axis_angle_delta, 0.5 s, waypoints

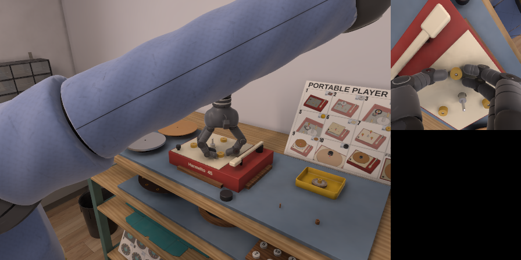R 699 -184 69, -1 1 -100, -68 73 1, 29, tips 0 -28 159, 15 24 160, -15 24 161. Base. Camera 29 -657 506, 69 61 -39, 65 -76 -3

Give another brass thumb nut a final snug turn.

position: 0.0 -0.1 0.8; gripper: 3.0; thumb: 0.0 0.1 0.0; index: 0.0 0.1 0.0; middle: 0.0 0.2 -0.1
base: 0.0 0.0 0.0
